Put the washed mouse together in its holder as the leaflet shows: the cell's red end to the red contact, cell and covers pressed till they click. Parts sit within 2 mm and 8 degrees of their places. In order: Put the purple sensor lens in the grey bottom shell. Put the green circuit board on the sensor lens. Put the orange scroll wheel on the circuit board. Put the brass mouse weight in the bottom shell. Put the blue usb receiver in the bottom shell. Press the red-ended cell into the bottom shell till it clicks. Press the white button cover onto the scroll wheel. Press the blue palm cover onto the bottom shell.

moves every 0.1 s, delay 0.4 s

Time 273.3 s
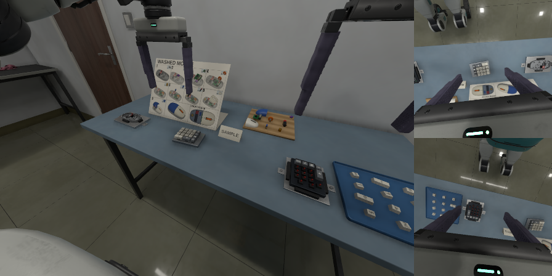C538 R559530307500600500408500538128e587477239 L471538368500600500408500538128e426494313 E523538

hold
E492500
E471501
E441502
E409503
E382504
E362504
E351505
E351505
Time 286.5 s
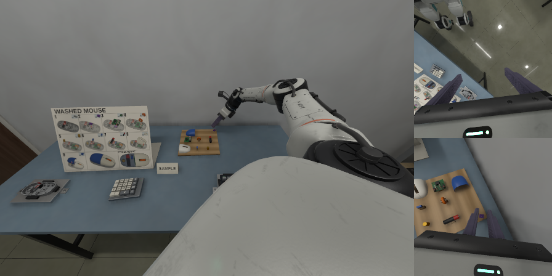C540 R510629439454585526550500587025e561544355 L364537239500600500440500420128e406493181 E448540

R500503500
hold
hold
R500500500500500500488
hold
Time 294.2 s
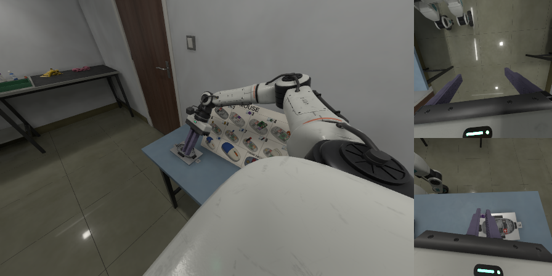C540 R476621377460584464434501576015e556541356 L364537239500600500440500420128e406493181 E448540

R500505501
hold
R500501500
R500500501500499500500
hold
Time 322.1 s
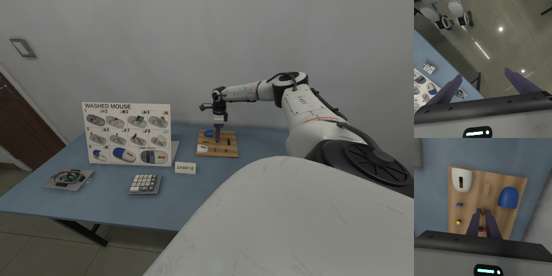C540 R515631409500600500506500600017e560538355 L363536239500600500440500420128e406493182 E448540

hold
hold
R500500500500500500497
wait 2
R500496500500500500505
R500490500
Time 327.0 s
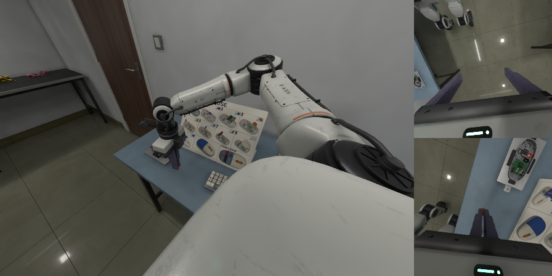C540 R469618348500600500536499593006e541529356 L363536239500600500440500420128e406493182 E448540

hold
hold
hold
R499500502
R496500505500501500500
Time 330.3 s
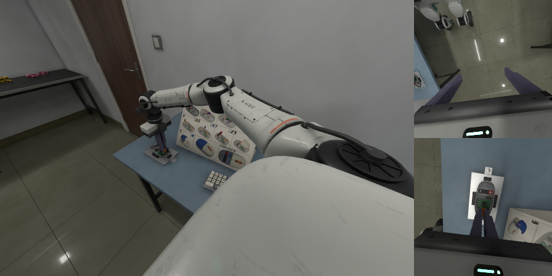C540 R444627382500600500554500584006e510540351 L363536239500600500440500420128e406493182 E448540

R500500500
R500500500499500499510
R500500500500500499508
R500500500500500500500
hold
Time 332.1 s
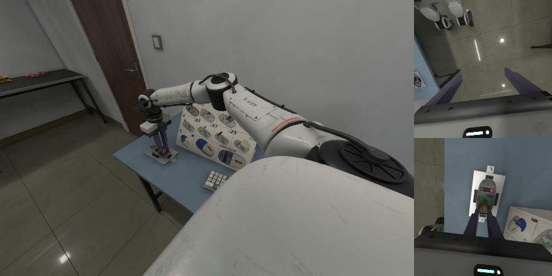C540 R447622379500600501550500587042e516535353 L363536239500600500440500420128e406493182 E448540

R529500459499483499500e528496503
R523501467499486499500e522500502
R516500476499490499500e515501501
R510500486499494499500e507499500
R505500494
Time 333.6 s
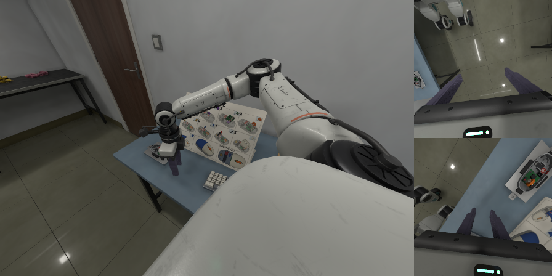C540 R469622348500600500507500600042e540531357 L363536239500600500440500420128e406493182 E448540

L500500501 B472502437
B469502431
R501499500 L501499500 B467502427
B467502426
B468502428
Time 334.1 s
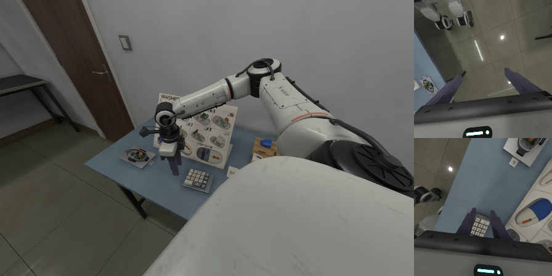C540 R469622348500600500507500600042e540531357 L363536239500600500440500420128e406493182 E448540

B470502432
B472502438
B476502447
B481501457
L499501499 B487500469
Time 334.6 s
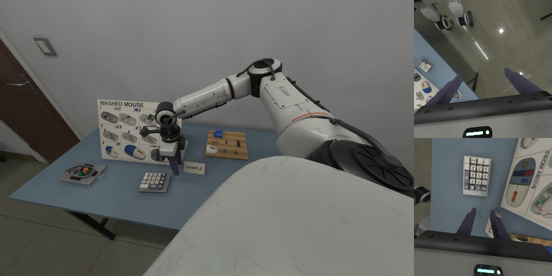C540 R469622348499600500507500600042e540531357 L363536239500600500440500420128e406493183 E448540

R498501500 B493500482
hold
L498501499
R499500500
hold
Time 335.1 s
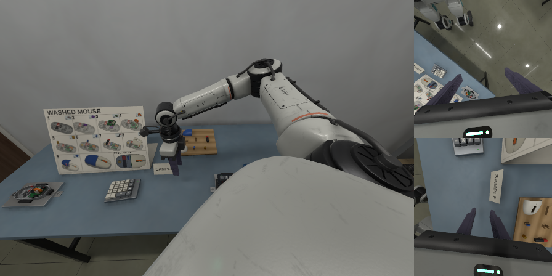C540 R469622348499600500507500600042e540531357 L363536239500600500440500420128e406493182 E448540

L501499500
hold
hold
R501500502500499500500
R503500505500498500500
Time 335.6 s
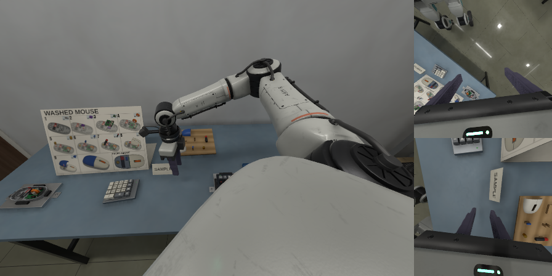C540 R469622348500600500507500600042e540531357 L363536239500600500440500420128e406493182 E448540

R508500514500495500500
R514500524500490500500
R520500535500485500500
R525500545500482500500
R529500551500480500500
R530501553500478500500
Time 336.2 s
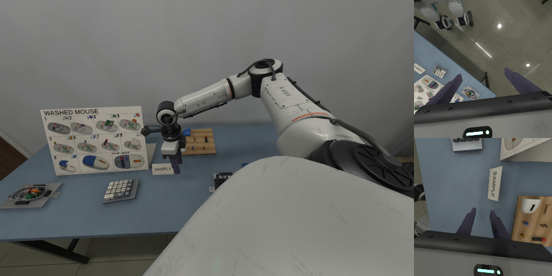C540 R471622353500600500500500600042e544531357 L363536239500600500440500420128e406493182 E448540

R529501552501478500500e513502498
R528502548501479500500e507500499
R522507539501483500500
R516511529501488499500
R509510517501493499500
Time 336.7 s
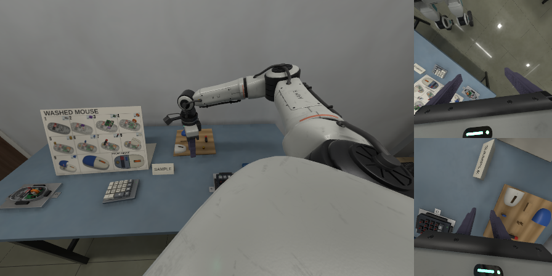C540 R485622379499600499464501593042e555534356 L363536239500600500440500420128e406493182 E448540

R503505508501496500500
R501502503
hold
R500501500
hold
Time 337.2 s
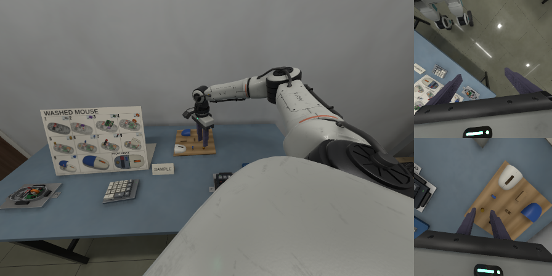C540 R495626395500600499443500582042e555536356 L363536239500600500440500420128e406493182 E448540

hold
hold
hold
R501503499500500500481
R502506498
R502510498500501500500
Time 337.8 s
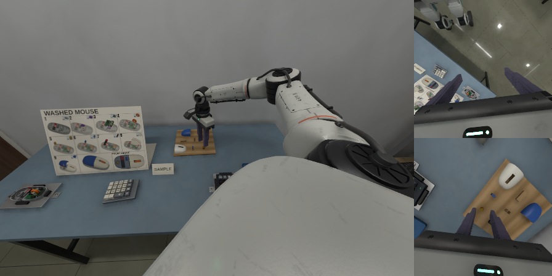C540 R495627395500600500442500582042e555536356 L363536239500600500440500420128e406493182 E448540

R501511498
R501510499
R500508499
R500506500
R500505500
R500503500
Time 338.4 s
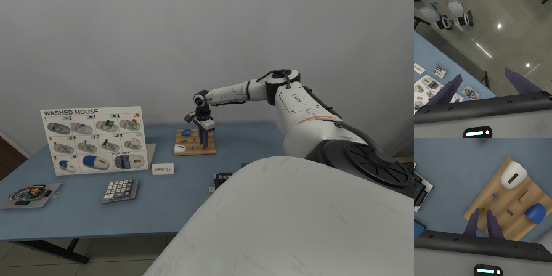C540 R496631394500600500443500582023e555538356 L363536239500600500440500420128e406493182 E448540

hold
hold
R500500500500500500486
hold
hold
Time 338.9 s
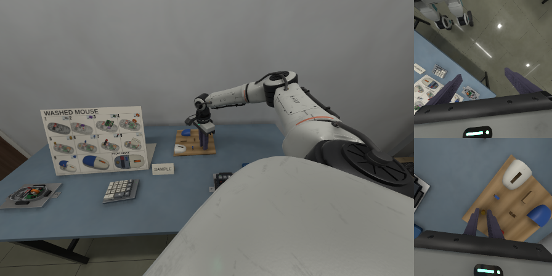C540 R496634394500600500443500582023e554538356 L363536239500600500440500420128e406493182 E448540

hold
hold
hold
hold
R500500500500500500497
R500500500500500500497
R500500500500500500497
R500500500500500500497
R500500500500500500497
R500500500500500500505
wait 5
R500496500
R500490500
R500478500
R500469499
R500471493
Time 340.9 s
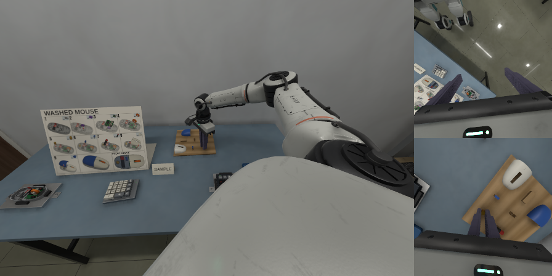C540 R496633394500600500443500582012e554538356 L363536239500600500440500420128e406493182 E448540

R500480484
R500489471500499500500
R500496458500498500500
R500500446499498500500
R500501439499498499500
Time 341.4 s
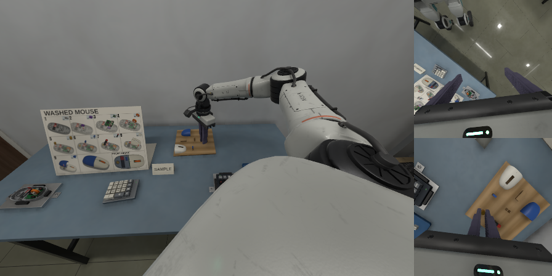C540 R496621392499600500443500582012e560535355 L363536239500600500440500420128e406493182 E448540

R500500439499498499500e510499496
R500500442499498500500e505499498
R500500452e502500499
R500501465498499500500e500499500
R500501479
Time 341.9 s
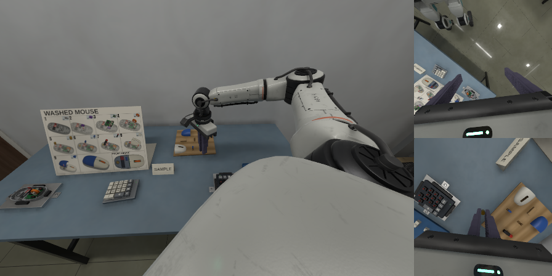C540 R496619365500600501440499580012e568535352 L363536239500600500440500420128e406493182 E448540

R500500490
hold
hold
hold
B501500503
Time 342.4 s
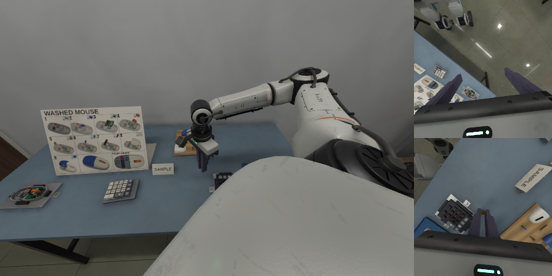C540 R496619346500600500439500579012e569535352 L363536239500600500440500420128e406493182 E448540

B504500510
B509500519
R499500500 B513500530
L499501499 B517501540
R499500499 B521501549
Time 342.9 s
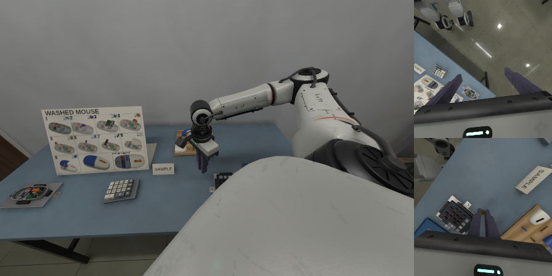C540 R496619345500600499439500579012e569535352 L363536239500600500440500420128e406493182 E448540

R499500499 B524501556
B527501563
R499500500 L499500500 B529502569
L499500499 B531502574
R499500500501499500500 B532503576
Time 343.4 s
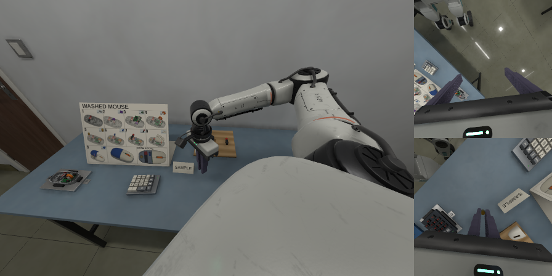C540 R496619345500600499439500579012e569535352 L363536239500600500440500420128e406493182 E448540

B533503578
B533502579
B533502578
B532502575
B530502571
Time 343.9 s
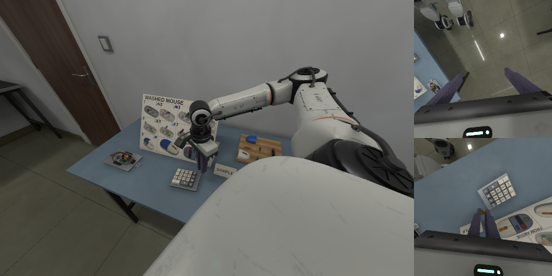C540 R495619345500600500438500579012e568535352 L363536238500600500440500420128e406493181 E448540

B528502566
B525502559
B522501552
R501499500 B518501544
L501500501 B515500535
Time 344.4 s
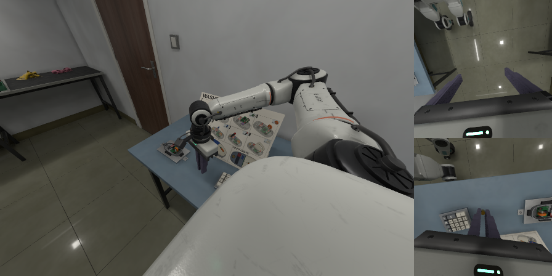C540 R495619345500600500438500579012e568535352 L363536238500600500440500420128e406493181 E448540

R501500500500501501500 B511500525
B506500514
R502500500 L501499501
hold
hold
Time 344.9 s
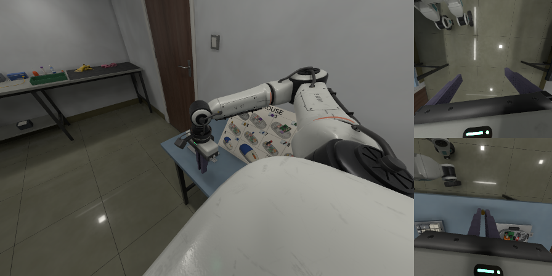C540 R496619345500600500439500579012e569535352 L363536239500600500440500420128e406493182 E448540

hold
R499500500
hold
hold
R500500503
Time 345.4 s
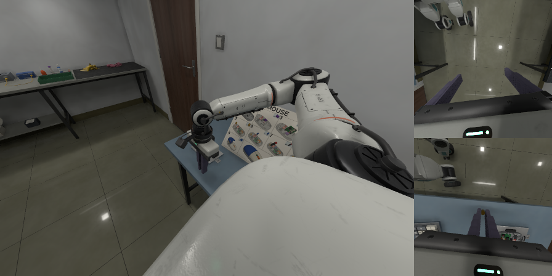C540 R496619345499600500439500579012e569535352 L363536239500600500440500420128e406493182 E448540

R500500507
R500500518
R500500531
R500500546500499500500
R499500558
R499500564501499500500
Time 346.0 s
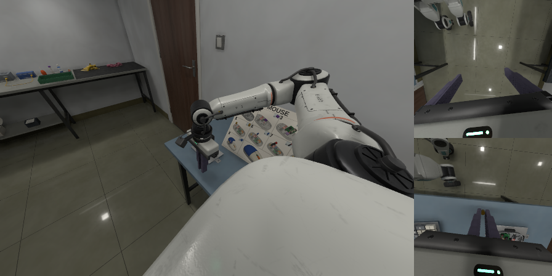C540 R496619348499600500439500579012e569535352 L363536239500600500440500420128e406493182 E448540

R500500565501499500500
R500501561501499500500e476496507
R499504554
R499511541502499500500
R500519526
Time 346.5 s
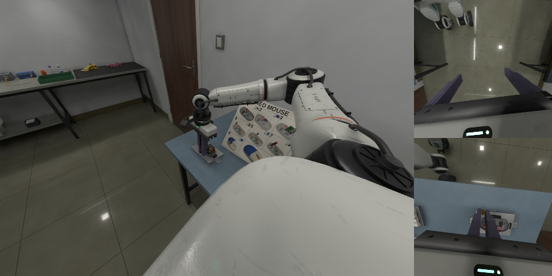C540 R495619376499600499438500578012e564535354 L363536239500600500440500420128e406493182 E448540

R499517513
R499510505
R499504501
R500502499
hold
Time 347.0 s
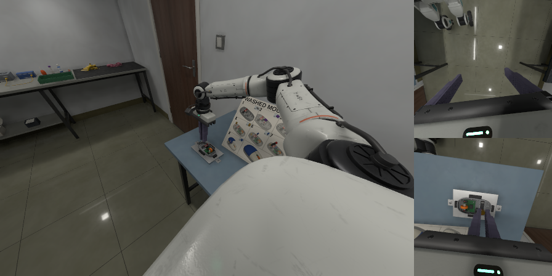C540 R495625399500600500437500577012e553536356 L363536239500600500440500420128e406493182 E448540

R501501500
hold
hold
hold
R498500500
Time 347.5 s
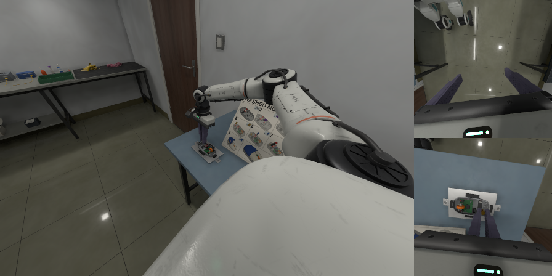C540 R495627399500600500436499577012e553537356 L363536239500600500440500420128e406493182 E448540

R495502501500499500500
R493505501
R493506501500498500500
R496506501
R499505500
R500506500
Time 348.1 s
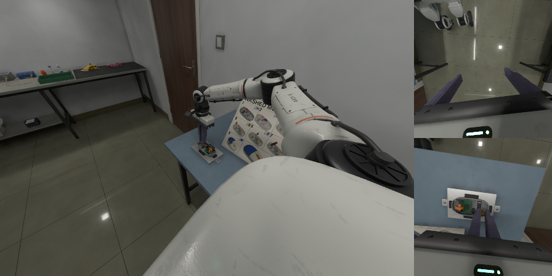C540 R493628400500600500436500577012e551537357 L363536239500600500440500420128e406493182 E448540

R500507500
hold
R500501500
hold
hold
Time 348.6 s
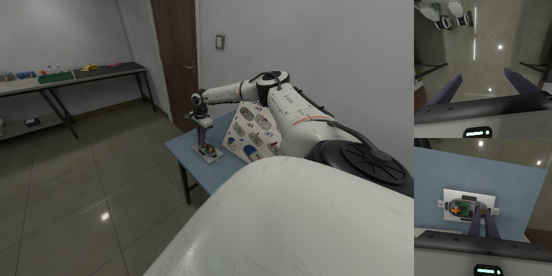C540 R492631400500600500435500576012e549539357 L363536239500600500440500420128e406493182 E448540

R500500500500500500510
R500500500500500500506
hold
hold
hold
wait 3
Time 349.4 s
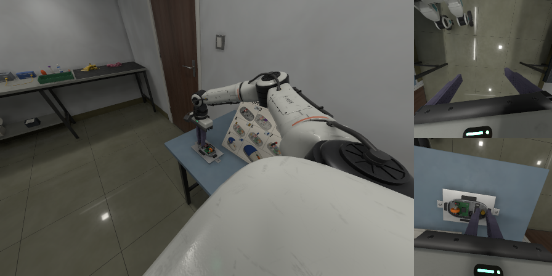C540 R492632400500600500435500576022e549539357 L363536239500600500440500420128e406493182 E448540

hold
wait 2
R500495500
R500489500
R499481498500501500500
R497476494500502500524
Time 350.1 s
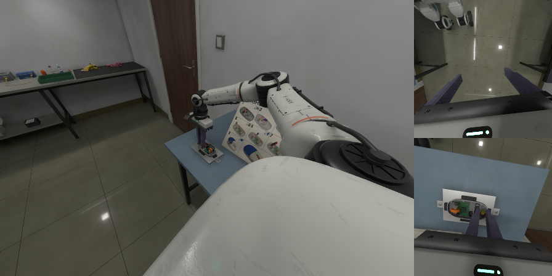C540 R492632400500600500435500576018e549539357 L363536239500600500440500420128e406493182 E448540

R493482484500503500500
R488491473500505500500
R482497461499508499500e501493499
R477499451499509500500e497493500
R473500444500510500500e492495501
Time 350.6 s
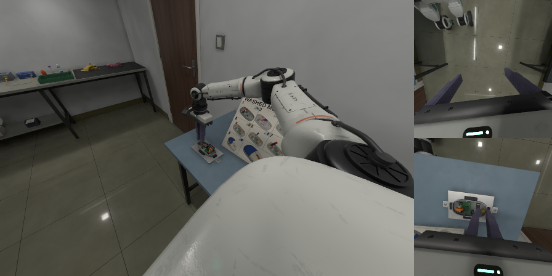C540 R491623396499600501437499577018e552536356 L363536239500600500440500420128e406493182 E448540

R473500442500512500500e488495501
R474500444499512500500e483494501
R476500448499510500500
R480500457499508500500
R485501468499507500500
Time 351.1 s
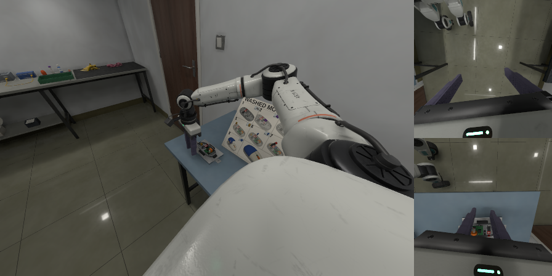C540 R478622369500600501452499588042e549533357 L363536239500600500440500420128e406494182 E448540

R491500481
R496500491499502501500
hold
hold
R500500500
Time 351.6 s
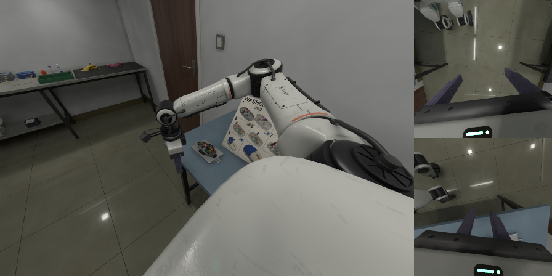C540 R469621349500600501465499594042e540531357 L363536239500600500440500420128e406493182 E448540

hold
hold
B498500495
B494500486
B490500475
L502499501 B486500465
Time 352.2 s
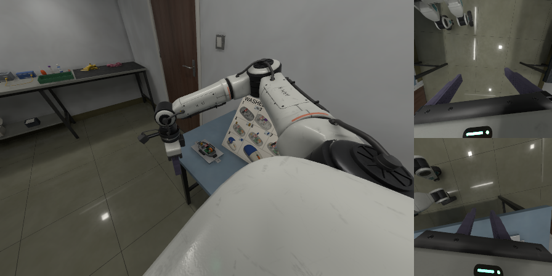C540 R469622348499600500465500594042e540531357 L363536239500600500440500420128e406493182 E448540

R501500500 B482501456
R501500500 B478501448
R501500500 B475501441
B473502435
R501500500 L500500501 B472502430
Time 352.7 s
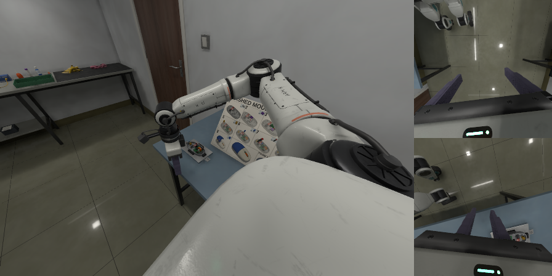C540 R469622348500600500465500594042e540531357 L364536239500600500440500420128e406493182 E448540

B470502426
L500500501 B468502423
B468503421
R501499500 B468503421
B468502422
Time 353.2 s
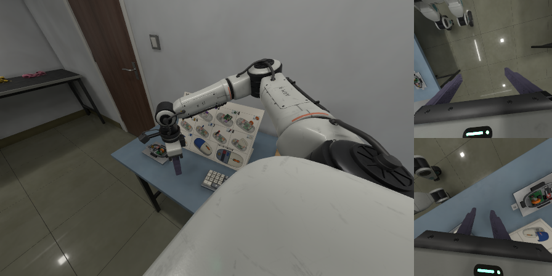C540 R469622348499600500465500594042e541531357 L363536239500600500440500420128e406493183 E448540

R500500500 B470502425
B471502429
B473502435
B476501441
R499500500 L500500499 B479501448
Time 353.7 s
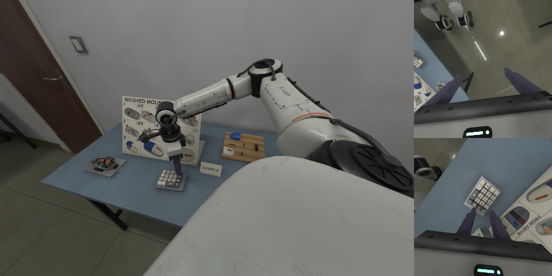C540 R469621348499600500465500594042e540531357 L363536240500600500440500420128e406493183 E448540

B482501456
L499500499 B486501465
R499500499 B490500475
B494500485
R498500500 L499501499
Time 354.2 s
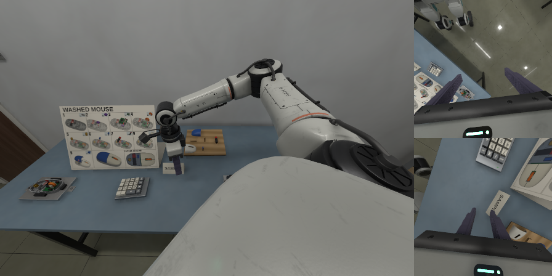C540 R469622348499600500465500594042e540531357 L364536239500600500440500420128e406493183 E448540

R499500500
hold
hold
hold
hold
